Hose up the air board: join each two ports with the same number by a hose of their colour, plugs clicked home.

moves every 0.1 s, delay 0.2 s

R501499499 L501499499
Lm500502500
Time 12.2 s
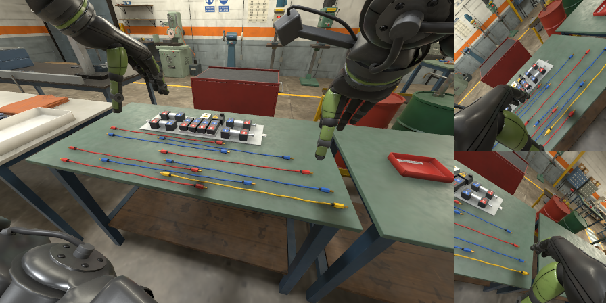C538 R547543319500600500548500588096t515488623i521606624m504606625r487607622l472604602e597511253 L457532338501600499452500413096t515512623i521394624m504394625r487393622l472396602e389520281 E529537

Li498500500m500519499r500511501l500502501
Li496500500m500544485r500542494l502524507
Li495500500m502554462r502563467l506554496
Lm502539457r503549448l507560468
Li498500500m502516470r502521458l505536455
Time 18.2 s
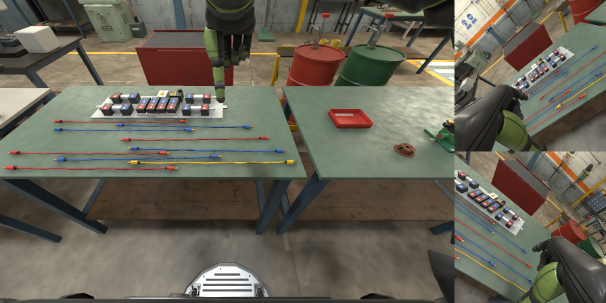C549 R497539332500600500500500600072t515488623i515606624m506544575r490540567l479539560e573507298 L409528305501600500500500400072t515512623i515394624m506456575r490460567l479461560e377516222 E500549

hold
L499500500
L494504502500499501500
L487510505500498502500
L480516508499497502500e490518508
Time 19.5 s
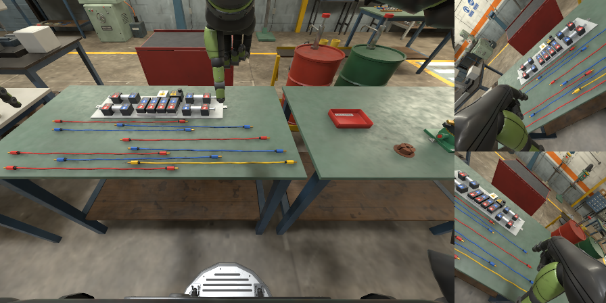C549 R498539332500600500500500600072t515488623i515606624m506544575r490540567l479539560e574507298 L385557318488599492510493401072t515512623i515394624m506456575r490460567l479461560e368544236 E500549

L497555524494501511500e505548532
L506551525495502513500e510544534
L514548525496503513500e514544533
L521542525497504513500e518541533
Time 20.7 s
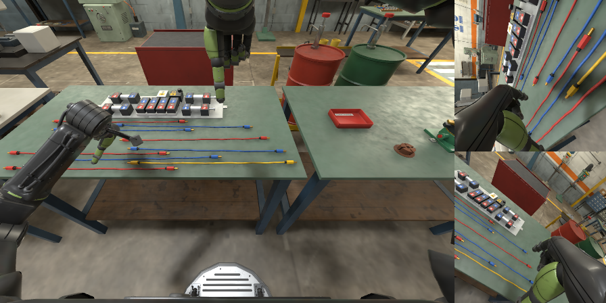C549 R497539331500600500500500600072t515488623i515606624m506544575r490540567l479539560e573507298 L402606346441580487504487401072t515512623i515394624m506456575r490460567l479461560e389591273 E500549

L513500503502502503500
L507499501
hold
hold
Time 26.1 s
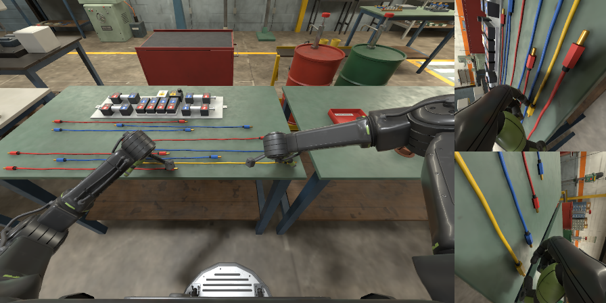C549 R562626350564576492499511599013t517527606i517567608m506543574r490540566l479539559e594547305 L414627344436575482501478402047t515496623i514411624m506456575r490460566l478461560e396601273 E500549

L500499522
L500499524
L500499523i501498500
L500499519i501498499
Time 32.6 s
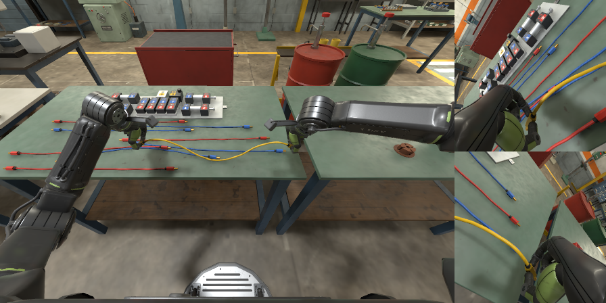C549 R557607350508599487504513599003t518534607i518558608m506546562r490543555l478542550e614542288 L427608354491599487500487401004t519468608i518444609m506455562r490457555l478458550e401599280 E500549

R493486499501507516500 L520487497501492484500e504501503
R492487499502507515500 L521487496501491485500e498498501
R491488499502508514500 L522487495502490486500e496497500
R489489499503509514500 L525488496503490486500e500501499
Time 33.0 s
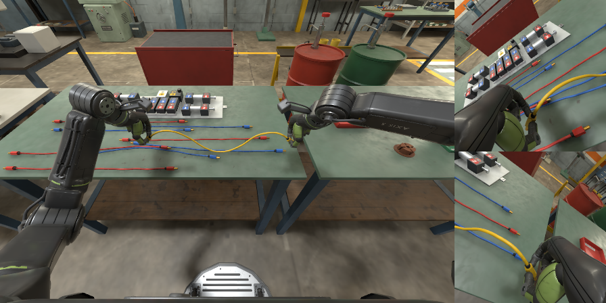C549 R553602350486598489511513599003t518534607i518558608m506546562r490543555l478542550e618543283 L435603353513598488507487401004t519468608i518444609m506455562r490457555l478458550e402599282 E500549

R487490498505510513500 L526489496505489487500
R486490498506511512500 L527491496506489488500
R484492498507511510500 L527493496507488490500
R482494498508511508500 L528493497507487491500
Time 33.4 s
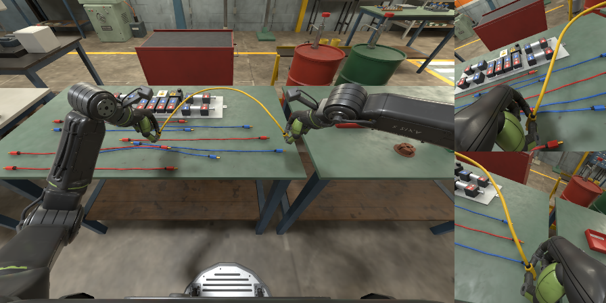C549 R547597351466594498522510597003t518534607i518558608m506546562r490543555l478542550e620544281 L447598352534594498521490403004t519468608i518444609m506455562r490457555l478458550e405602281 E500549

R480494498508512508500 L528494497508487492500
R481494499508512508500 L527495497508488493500
R484495499507510506500 L523496497507490494500t498491493
R488496498506508504500 L517496497505492495500
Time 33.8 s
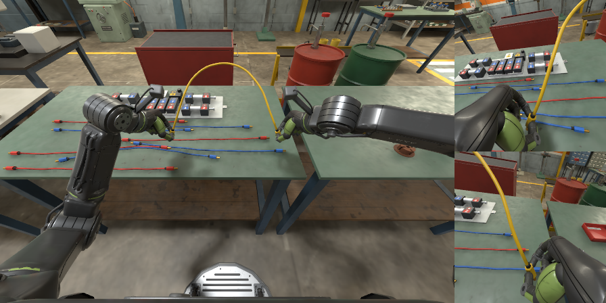C549 R539595351455588515538504592003t518534607i518558608m506546562r490543555l478542550e618547284 L459595351545588516538497408004t519468608i518444609m506455562r490457555l478458550e414608281 E500549

R493497499 L509497498503495497500
R497498499501501501500
hold
hold
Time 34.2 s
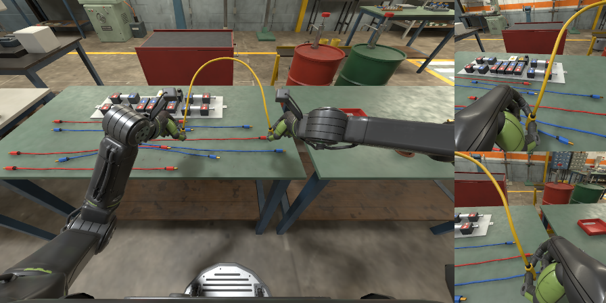C549 R535593351452584525546500589003t518534607i518558608m506546562r490543555l478542550e616548286 L466594351548584526548500412004t518468608i518444609m506455562r490457555l478458550e418610281 E500549

hold
hold
L498500499
hold
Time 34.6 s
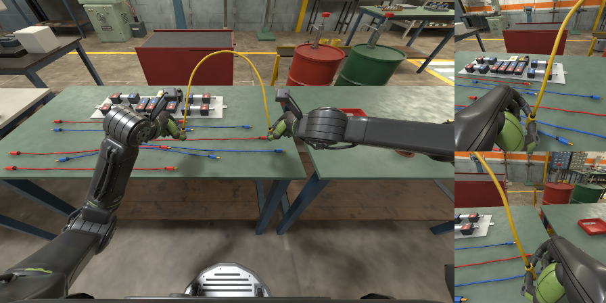C549 R535593351452584525546500589003t518534607i518558608m506546562r490543555l478542550e616548286 L466594351548584526547500412004t517468608i518444609m506455562r490457555l478458550e418610281 E500549

L499500499
hold
hold
hold
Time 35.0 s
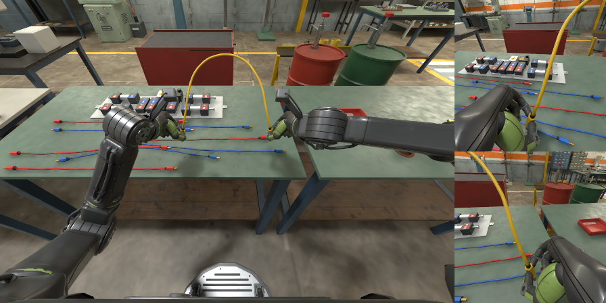C549 R535593351452584525546500589003t518534607i518558608m506546562r490543555l478542550e616548286 L465594351548584526547500412004t517468608i518444609m506455562r490457555l478458550e417611280 E500549

hold
hold
hold
hold
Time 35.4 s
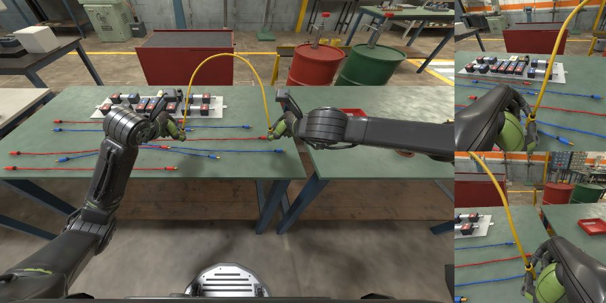C549 R535593351452584525546500589003t518534607i518558608m506546562r490543555l478542550e616548286 L465594351548584526547500412004t517468608i518444609m506455562r490457555l478458550e417611280 E500549

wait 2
Rt500511494i502490494l501500501
hold
B501502500
B505509500
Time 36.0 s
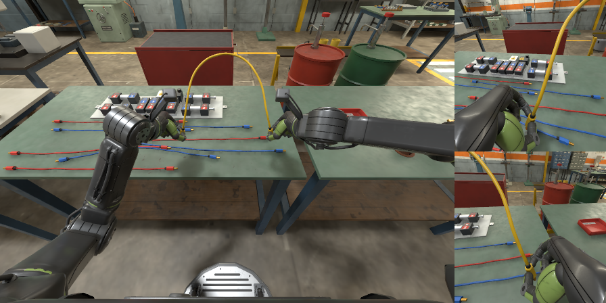C549 R535593351452584525546500589003t518534607i518558608m506546562r490543555l478542551e616548286 L465594351548584526547500412004t517468608i518444609m506455562r490457555l478458550e417611280 E500549

B511518500
B516526500
B521534500
B525541500
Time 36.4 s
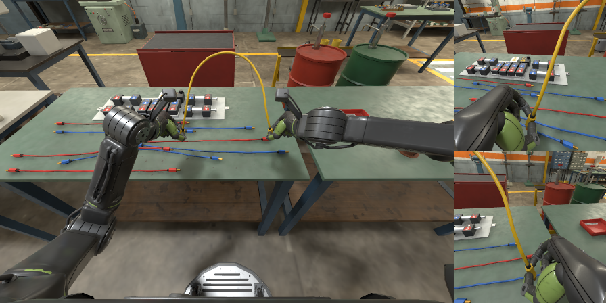C549 R534593352451584525546500589003t518534607i518558608m506546562r490543555l478542551e617548286 L465594352548584526547500412004t517468608i518444609m506455562r490457555l478458550e418611280 E500549

B528547500
B531551500
B533554500
B534557500
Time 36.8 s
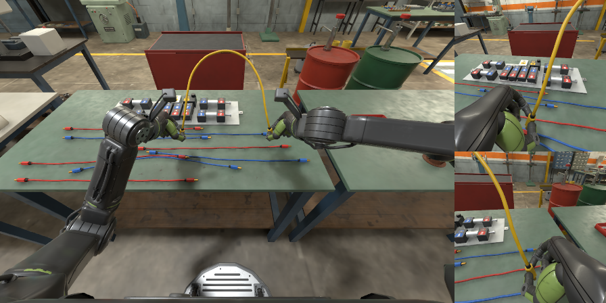C549 R534593352452584525546500589003t518534607i518558608m506546562r490543555l478542551e619548285 L465594352548584526547500412004t517468608i518444609m506455562r490457555l478458550e420611279 E500549

B534557500
B534557500
B533554501
B531551500
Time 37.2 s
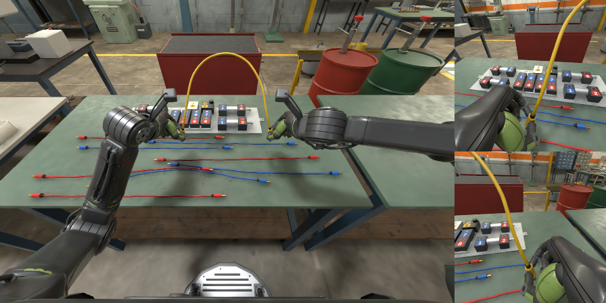C549 R535594351452584525546500589003t518534607i518558608m506546562r490543555l478542551e617548286 L466594351548584526547500412004t517468608i518444609m506455562r490457555l478458550e418611280 E500549

B528547500
B524541500
B521534500
Lt499492494i503514490 B516526500
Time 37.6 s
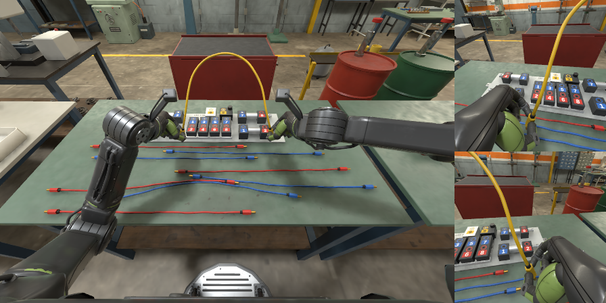C549 R535593351452584525546500589003t518534607i518558608m506546562r490543555l478542551e619548284 L466594351549584526547500412003t517468608i518444609m506455562r490457555l478458550e420611279 E500549

B511519500
B506510500
hold
hold
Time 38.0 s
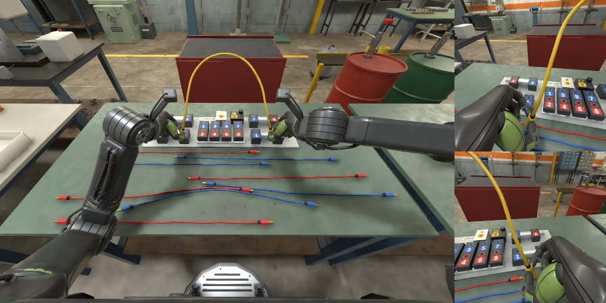C549 R535593351452584525546500589003t518534607i518558608m506546562r490543555l478542551e618548285 L466594351548584526547500412003t517468607i519444609m506455562r490457555l478458550e419611280 E500549

hold
hold
hold
hold
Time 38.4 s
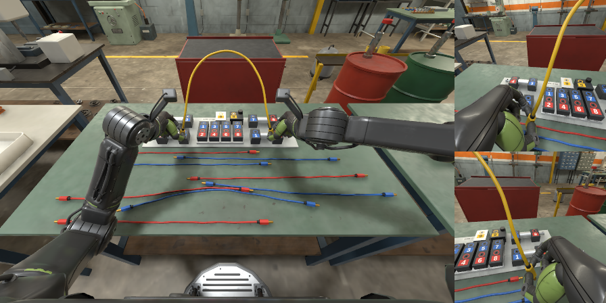C549 R535593351451584525546500589003t518534607i518558608m506546562r490543555l478542551e616548286 L465594351548584526547500412003t517468607i519444609m506455562r490457555l478458550e417611281 E500549

hold
hold
hold
hold
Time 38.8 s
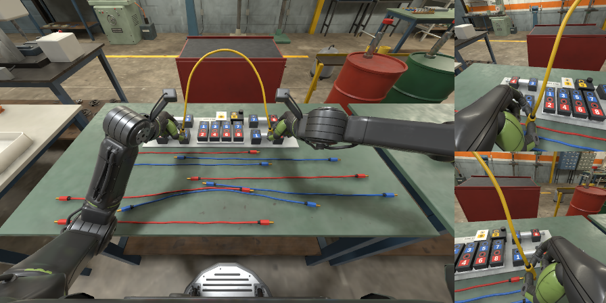C549 R535594351452584525546500589003t518534607i518558608m506546562r490543555l478542551e616548286 L465594351548584526547500412003t517468607i519444609m506455562r490457555l478458550e417611280 E500549

hold
hold
R495500511501502500500 L502500511501498500500
R491502524502505500500t499510495 L506501524502497500500
